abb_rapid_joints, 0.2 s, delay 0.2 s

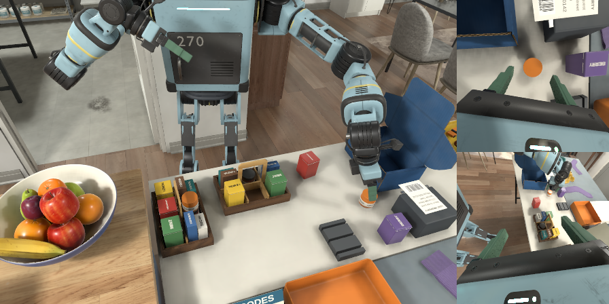R joints 73 35 -35 129 -86 78 -29, 351 -43 394, 8 81 -58, 91 18 38, 110. L joints 79 46 -75 60 -123 84 101, 562 505 80, 4 34 -94, 100 -8 1, 75. Torso joints 500. Base. Camera 1174 62 786, -73 2 -68, 1 100 1
T_ROB_R: MoveAbsJ [72.6,35.5,-35.4,128.9,-86.2,78.2,-28.9], vmax, fine, tool0;
T_ROB_R: g_MoveTo 110.0;
T_ROB_L: MoveAbsJ [78.8,46.3,-74.7,60.1,-122.8,83.5,101.1], vmax, fine, tool0;
T_ROB_L: g_MoveTo 75.2;
Set_torso [500.2];
Set_base [0.0,0.0,0.0];

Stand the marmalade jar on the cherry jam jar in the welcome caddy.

T_ROB_L: MoveAbsJ [77.5,44.8,-75.1,56.3,-123.3,80.9,99.9], vmax, fine, tool0;
Set_base [0.1,-0.1,0.0];
